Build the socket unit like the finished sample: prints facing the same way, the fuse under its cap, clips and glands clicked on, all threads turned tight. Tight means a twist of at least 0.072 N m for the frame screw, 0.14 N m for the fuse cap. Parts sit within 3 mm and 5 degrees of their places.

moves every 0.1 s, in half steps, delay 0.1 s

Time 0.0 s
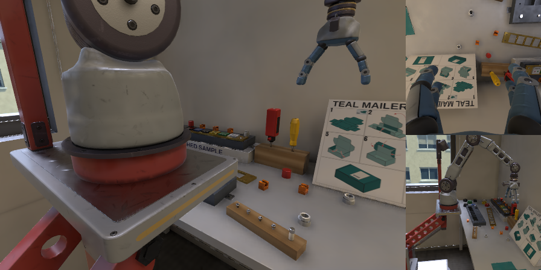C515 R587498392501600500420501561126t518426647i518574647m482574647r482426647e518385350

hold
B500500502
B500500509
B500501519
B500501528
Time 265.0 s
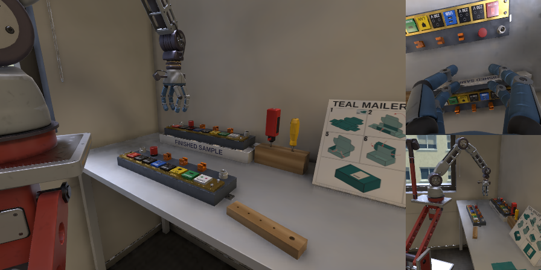C515 R477521453500600501429499570056t518464646i518536646m482536647r482465647e443395391

R618466485
R621474484500498500500
R621476484501498498500
R621482487
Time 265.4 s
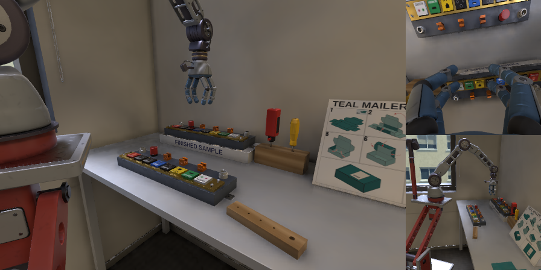C515 R502515450500600501427499569056t518464646i518536646m482536647r482465647e455398388

R623484485499498497500
R623488485
R623490485500498500500
R624496486500496500500
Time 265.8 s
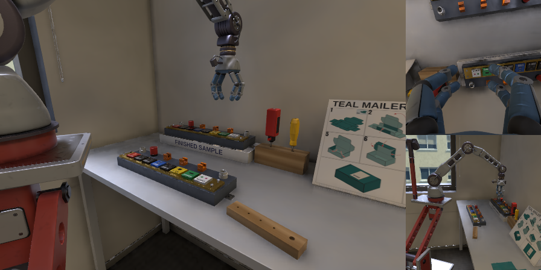C515 R529511447500600501427500568056t518464646i518536646m482536647r482465647e468407388

R625500485
R621502484
R615506485501498498500
R600512487
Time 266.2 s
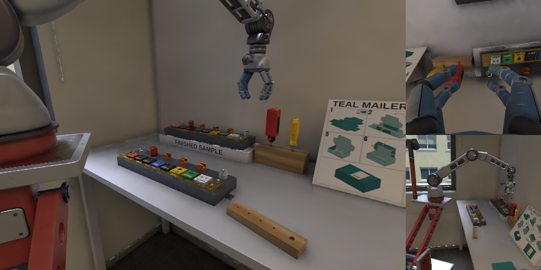C515 R555512444500600500425500566056t518464646i518536646m482536647r482465647e483423388

R580518491
R551520495
R526520498
R510514499
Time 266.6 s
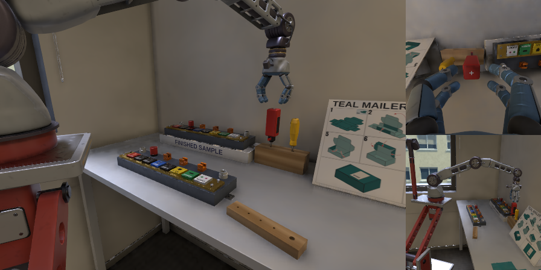C515 R567515442500600501425500566056t518464646i518536646m482536647r482465647e491436389

R502508501
hold
hold
hold
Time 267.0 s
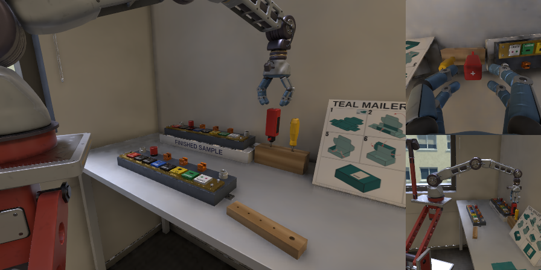C515 R567517442501600501425500566056t518464646i518536646m482536647r482465647e491436389

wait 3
R503516502
R505536503
R503558502
R500564500
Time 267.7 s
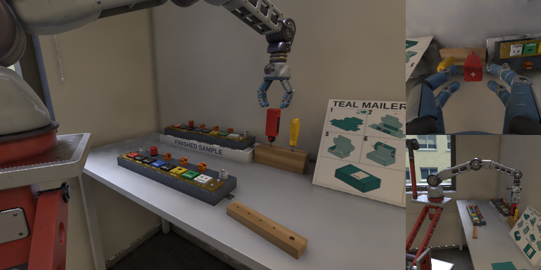C515 R568522443501600501425500566056t518464646i518536646m482536647r482465647e492440390

R500564500
R500552500t500501500i500499500m500499500r500501500
R500534500t500504500i500494500m500494499r500506499
R500520500t500501500i500499500m500498500r500501500
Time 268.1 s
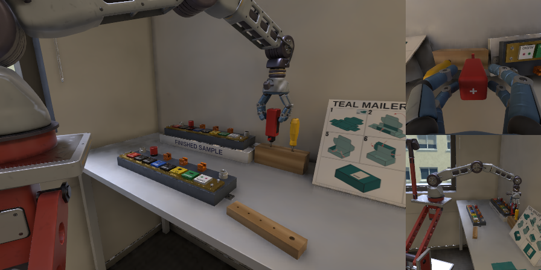C515 R568534443500600501425500566055t518464646i518535646m482535647r482465647e494445391

R500510500t500503500i500497500m500496500r500503500
R500504500t500505500i500495500m500495500r500504500
Ri500495500
Rt500505500i500495500m500495500r500505500
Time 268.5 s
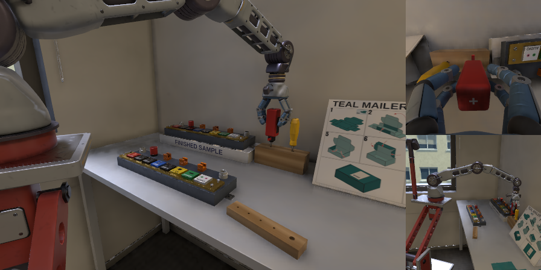C515 R568536443501600501425500566045t518469646i518530646m482530647r482470646e494445391

Rt500505500i500495500m500495500r500504500
Rt500505500i500495500m500499500r500504500
Rt500510497i500486496m500485496r500514496
Rt500527488i500461481m500460481r500539482
Rt500541476i500444461m500444461r500555462
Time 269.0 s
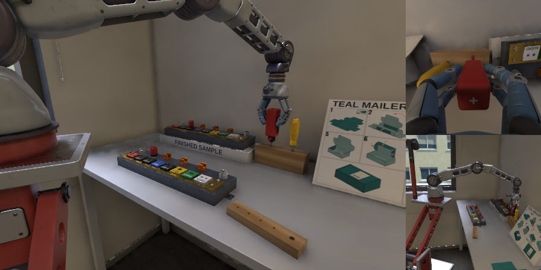C515 R568536443501600501425500566037t518474646i518527646m482526646r482474646e494445391

R500496500t500544473i500442456m500442455r500557457
R500480500m500443456r500556458
R500458500t499538479i500446464m500447465r500550467
R501432498t499535482i500449468m500450469r500547472
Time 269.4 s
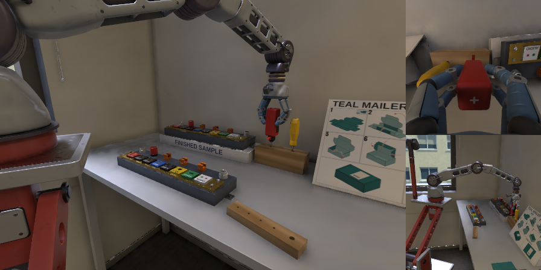C515 R568534443501600501425500566034t519476645i518526646m482525646r482476645e493443390

R500416500t499533484i500451471m500453472r500545474
R496424499t499537480i500447465m500448466r500549468
R487444501t499540477i500443459m500445460r500553463
R460464502t499542474i500442455m500443456r500555459
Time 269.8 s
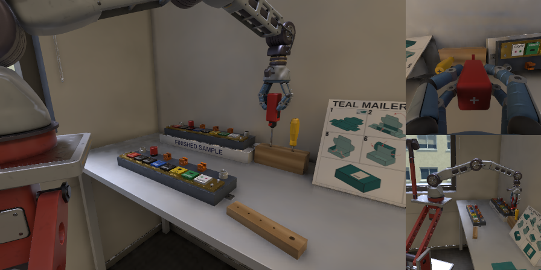C515 R567519443501600501425500566034t519476645i518526646m482525646r482476645e491436389

R428474503i500442456m500443457
R402480503
R388484503r500554460
R380488504
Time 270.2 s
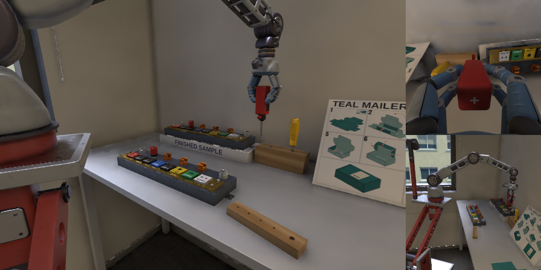C515 R551514443501600501425500566034t519476645i518526646m482525646r482477645e479417387

R380490504
R381492505
R382492504
R380496504
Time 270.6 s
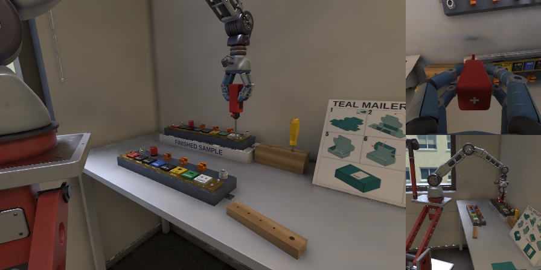C515 R525512444501600501425500566034t519476645i518526646m482525646r482477645e464402386

R380496504
R381498505
R382498504
R382500504
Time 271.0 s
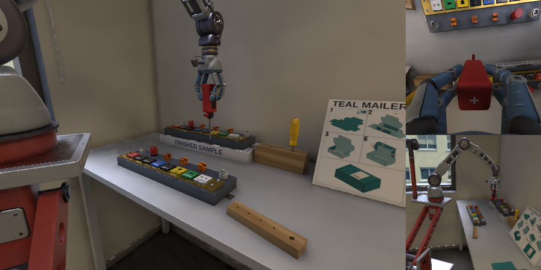C515 R499512445501600501425500566034t519476645i518526646m482525646r482477645e450393384

R380500504
R380502504499500502500
R381502505
R382504504
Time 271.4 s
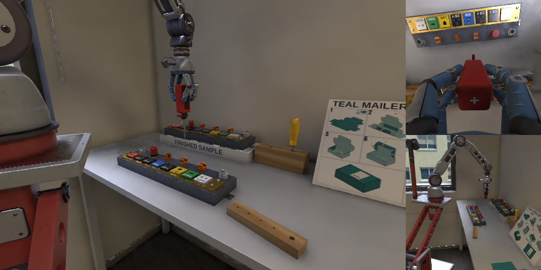C515 R474513446501600501425500566034t519476645i518526646m482525646r482477645e437388383

R382506504
R382508504
R381510505
R384514505
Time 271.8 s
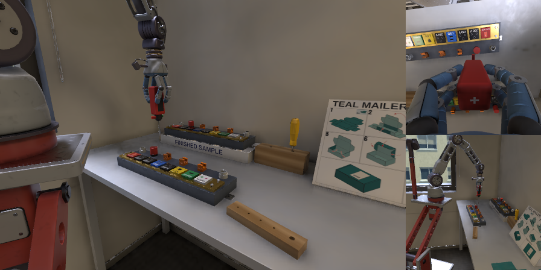C515 R448515446501600501425500566034t519476645i518526646m482525646r482477645e426385383

R390518504
R407522503
R427524502
R458526501
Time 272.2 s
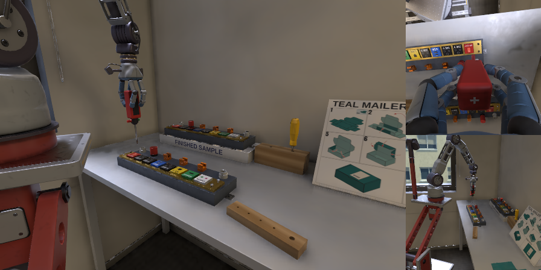C515 R426519447501600501425500566034t519476645i518526646m482525646r482477645e417385386

R483522501
R497512501
hold
Rt499541475i501442455m501443456r501554460
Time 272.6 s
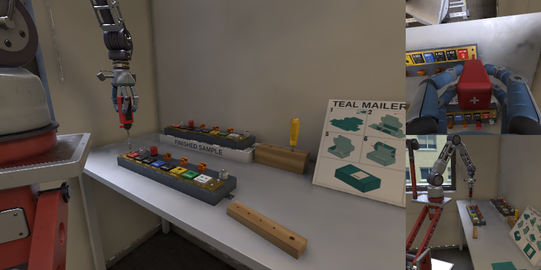C515 R422523447500600501425500566034t519476645i518526646m482525646r482477645e416387388

hold
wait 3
R503504502499500502500
R504508505
R502508504
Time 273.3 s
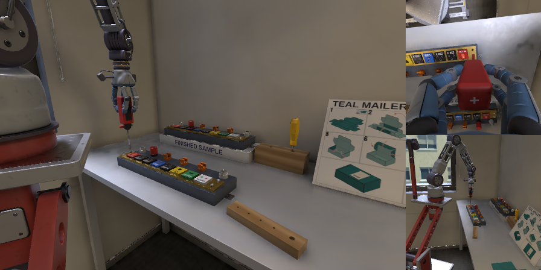C515 R423524448499600500425499566034t519476645i518526646m482525646r482477645e417388389

R500506500i501442455m501443456r501554460
R501508498i501442455m501443456r501554460
R500508500i501442455m501443456r501554460
R500510500i501442455m501443456r501554460
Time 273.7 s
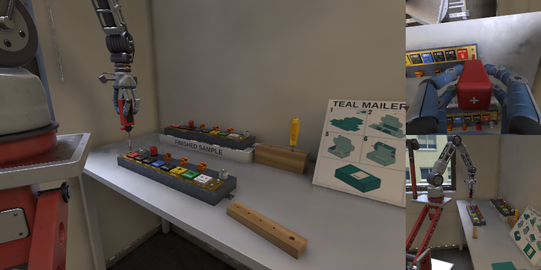C515 R423525448499600501425499566034t519476645i518526645m482525645r482476645e417388390

R500514500499500502500i501442456m501443457r501554461
R499514497i501442456m501443457r501554461
R499516497i501442456m501443457r501554461
R499516497500500500500t499542475i500442458r500554460
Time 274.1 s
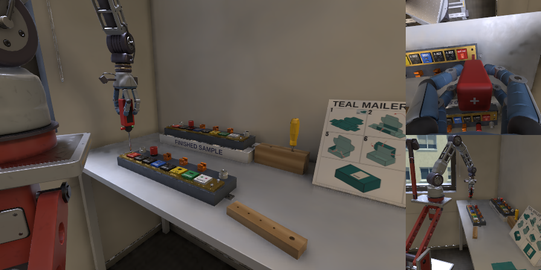C515 R423526448499600501425499566034t519476645i518526645m482525645r482477645e417388391

R499518497
hold
R498518499
R498520499
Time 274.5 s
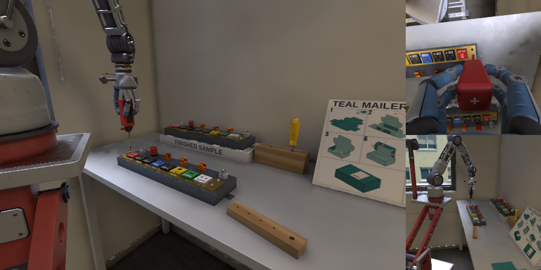C515 R423526448499600501425498566034t519476645i518526645m482525645r482477645e417389391

hold
R499520497
hold
hold
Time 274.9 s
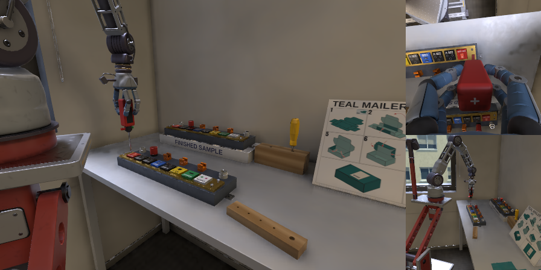C515 R423526448499600501425498566034t519476645i518526645m482525645r482477645e417389391

hold
hold
hold
hold
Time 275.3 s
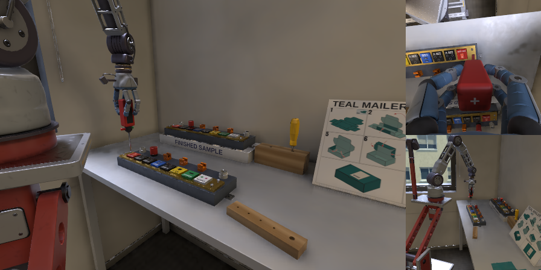C515 R423526448499600501425498566034t519476645i518526645m482525645r482477645e417389391

hold
hold
hold
hold
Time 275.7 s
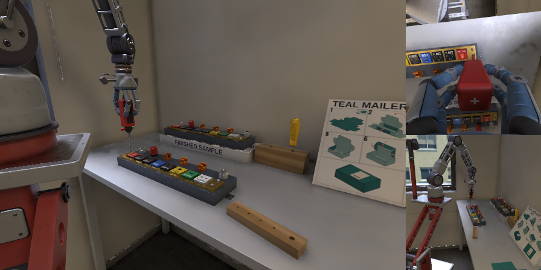C515 R423526448499600501425498566034t519476645i518526645m482525645r482477645e417389391

hold
hold
hold
hold
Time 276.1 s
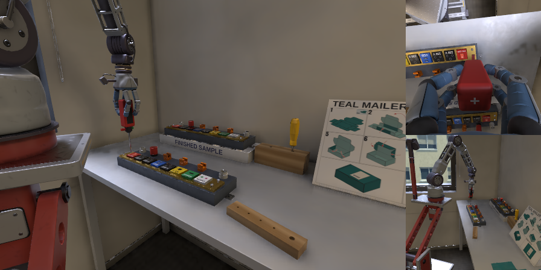C515 R423527448499600501425498566034t519476645i518526645m482525645r482477645e417389391

hold
hold
hold
hold
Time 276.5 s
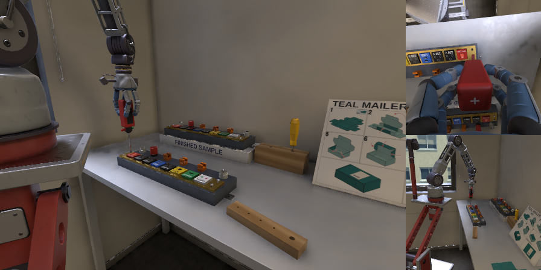C515 R423527448499600501424499565034t519476645i518526645m482525645r482477645e417389391

hold
hold
hold
hold
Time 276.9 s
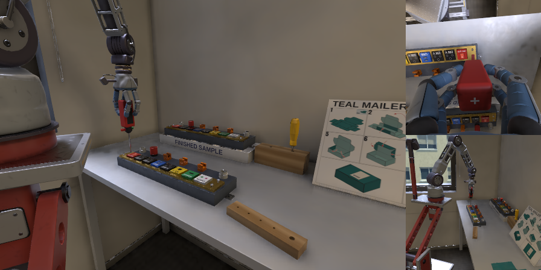C515 R423527448499600501424499564034t519476645i518526645m482525645r482477645e417389392

R498490499500502500500
R498468499500500500500
R492454490
R484448477
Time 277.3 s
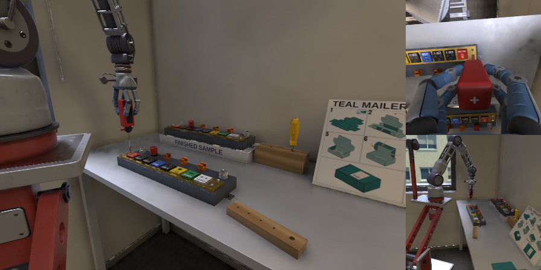C515 R422522447499600501423499564034t519476645i518526646m482525645r482477645e417386388

R477484470
R478508471
R486520481
R494520491
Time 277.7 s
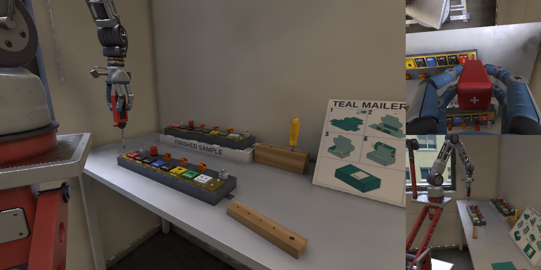C515 R418522442499600501423499564034t519476645i518526646m482525645r482477645e415384384

R498514499
hold
hold
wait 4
R500500500
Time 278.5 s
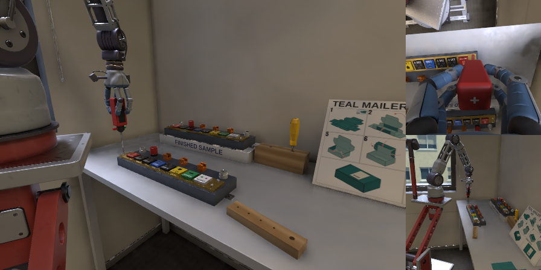C515 R418524441499600501424499564034t519476645i518526646m482525645r482477645e415385386

R500502500
R502504501
R502504501
R500506500
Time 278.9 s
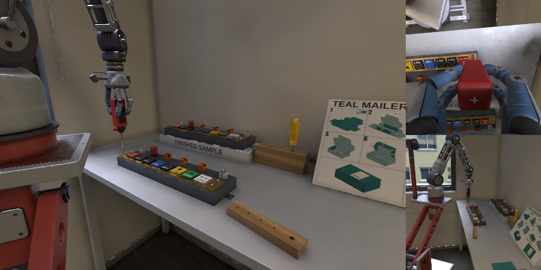C515 R418525441499600501424499564034t519476645i518526646m482525645r482477645e415386387

R498508499
R500510500
R500514500
hold
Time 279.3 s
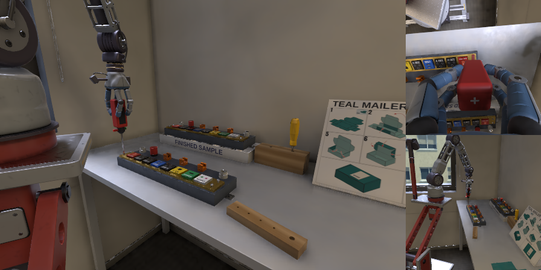C515 R418526442498600501424498564034t519476645i518526645m482525645r482477645e415386387

R499516497
hold
R499516497
R499518497
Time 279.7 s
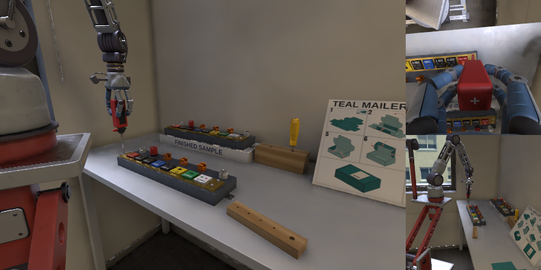C515 R418526442498600501424498564034t519476645i518526645m482525645r482477644e415386387

hold
R499518497
R499520497
hold
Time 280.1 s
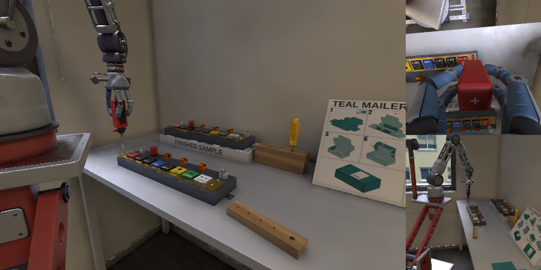C515 R418526442498600501424498564034t519476645i518526645m482525645r482477644e415386388

R499520497
hold
hold
hold
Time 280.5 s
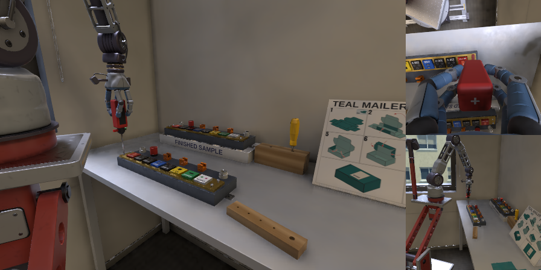C515 R418526442498600501424498564034t519476645i518526645m482525645r482477644e415386388

hold
hold
hold
hold
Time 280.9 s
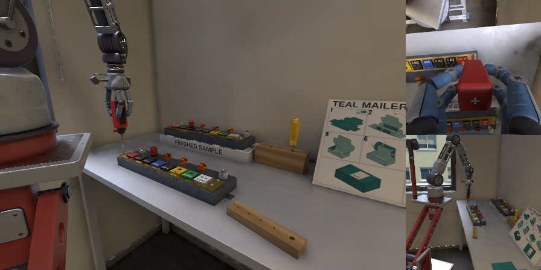C515 R418526442498600501424498564034t519476645i518526645m482525645r482477644e415386388

hold
hold
hold
hold
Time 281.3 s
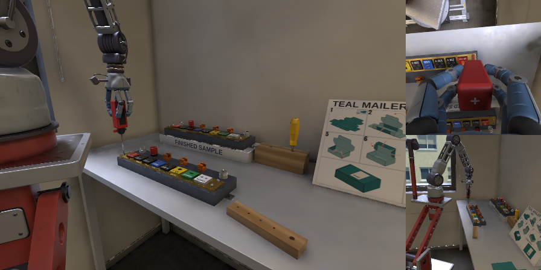C515 R418527442498600501424498564034t519476645i518526645m482525645r482477644e415387388

hold
hold
hold
hold
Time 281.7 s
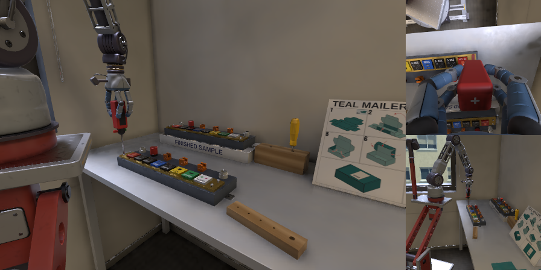C515 R418527442498600501423498564034t519476645i518526645m482525645r482477644e415387388

hold
hold
hold
hold
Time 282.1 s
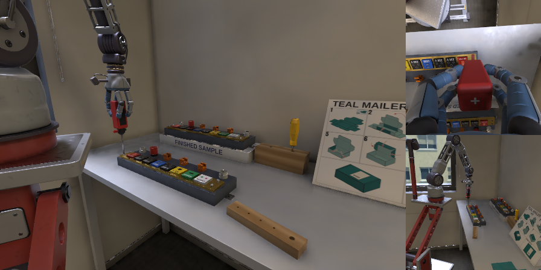C515 R418527442498600501422498563034t519476645i518526645m482525645r482477644e415387388

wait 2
R501492498500502500500
R504472498500500500500
R519460486
R538452472
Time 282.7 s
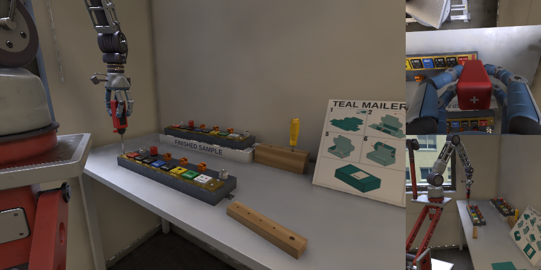C515 R420523441498600501422498562034t519476645i518526646m482525645r482477645e415385384

R561470454
R579480439
R589482432
R589486432
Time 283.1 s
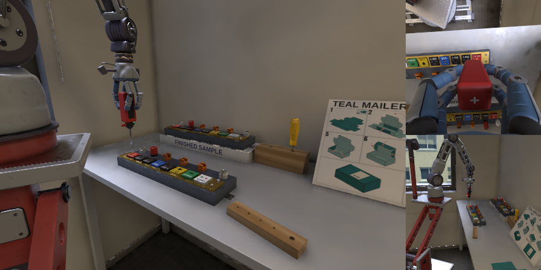C515 R435518429498600501422498563034t519476645i518526646m482525645r482477645e422380374

R589490432
R590492430
R591496431
R591496431
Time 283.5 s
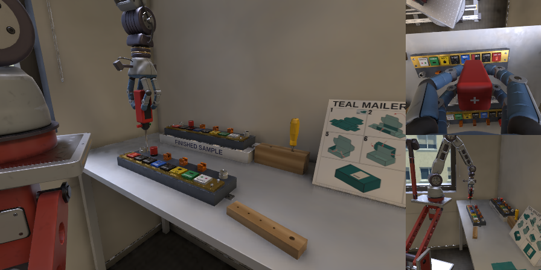C515 R455516414498600501422498563034t519476645i518526646m482525645r482477645e429378365

R591498431
R591500431
R591502431
R591502431
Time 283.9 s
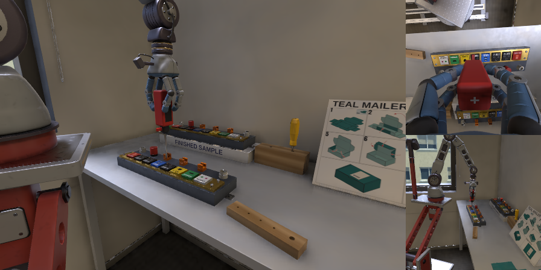C515 R474517399498600501422498563034t519476645i518526646m482525645r482477645e437378359

R592504429
R591508431
R587510433
R584514438
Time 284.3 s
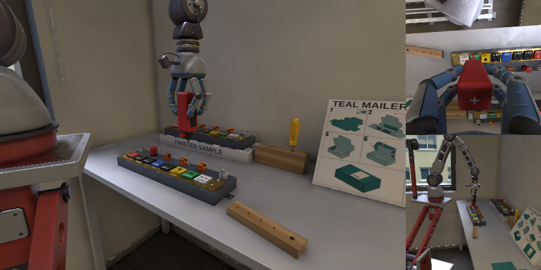C515 R493518385498600501422498563034t519476645i518526646m482525645r482477645e447380355

R570518448
R553520460
R529520478
R514518493498500499500
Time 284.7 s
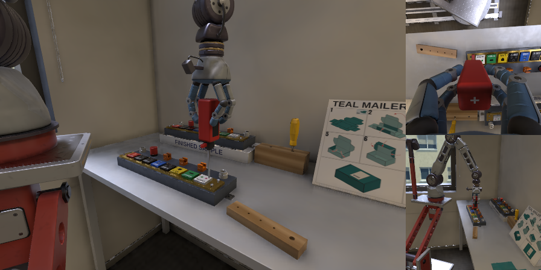C515 R505522376499600501422499563034t519476645i518526646m482525645r482477645e456383353

R503510499
R500502500498500499500
hold
hold
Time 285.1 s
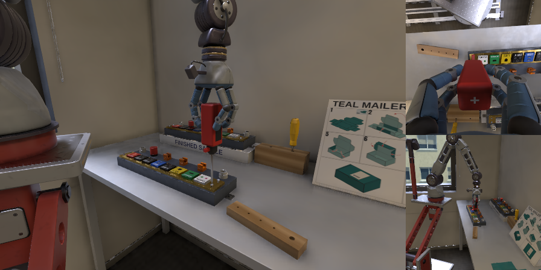C515 R505524376499600500422500563034t519476645i518526646m482525645r482477645e457384354

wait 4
R501500498
R501502498
R501504498502500501500
R498508499
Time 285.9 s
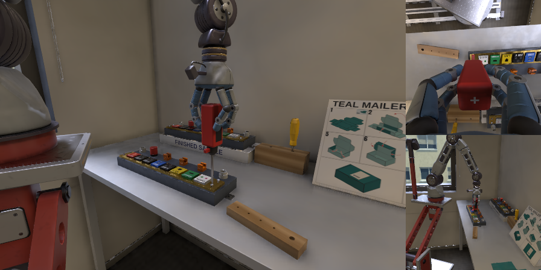C515 R506525376499600500422499563034t519476645i518526646m482525645r482477645e458384354

R498510499
R500508500
R500510500
R500512500
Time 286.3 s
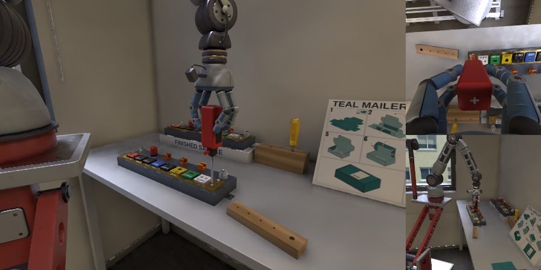C515 R506526376499600500422499563034t519476645i518526645m482525645r482477645e459385354

hold
R498514499
hold
R497514501
